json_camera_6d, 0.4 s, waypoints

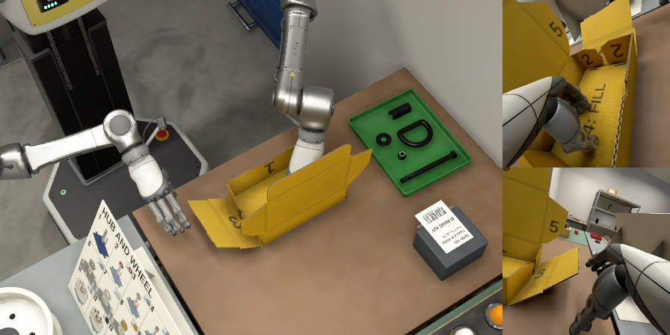R -169 95 1805, 45 64 61, 22 59 -78, 104, tips 9 -10 133, 25 112 135, 7 112 136, -11 113 132. L 115 49 1888, 6 53 84, 29 -82 50, 49, tips 13 -17 134, 25 -82 135, 7 -82 135, -11 -84 131. Base. Camera 1646, -5 -53 -85
{"right": {"position": [-0.169, 0.095, 1.805], "rotation": [0.863, -0.490, -0.124, 0.221, 0.586, -0.779], "gripper": 0.104, "thumb": [0.009, -0.010, 0.133], "index": [0.025, 0.112, 0.135], "middle": [0.007, 0.112, 0.136], "ring": [-0.011, 0.113, 0.132]}, "left": {"position": [0.115, 0.049, 1.888], "rotation": [-0.954, -0.219, 0.206, 0.295, -0.817, 0.495], "gripper": 0.049, "thumb": [0.013, -0.017, 0.134], "index": [0.025, -0.082, 0.135], "middle": [0.007, -0.082, 0.135], "ring": [-0.011, -0.084, 0.131]}, "base": [0.000, 0.000, 0.000]}

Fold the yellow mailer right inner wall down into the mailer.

{"right": {"position": [-0.129, 0.104, 1.801], "rotation": [0.808, -0.556, -0.197, 0.239, 0.614, -0.752], "gripper": 0.104, "thumb": [0.008, -0.010, 0.134], "index": [0.025, 0.112, 0.135], "middle": [0.007, 0.112, 0.135], "ring": [-0.011, 0.113, 0.132]}, "left": {"position": [0.116, 0.052, 1.897], "rotation": [-0.954, -0.220, 0.204, 0.294, -0.819, 0.493], "gripper": 0.051, "thumb": [0.014, -0.018, 0.134], "index": [0.024, -0.085, 0.135], "middle": [0.007, -0.085, 0.136], "ring": [-0.011, -0.084, 0.131]}, "base": [0.000, 0.000, 0.000]}
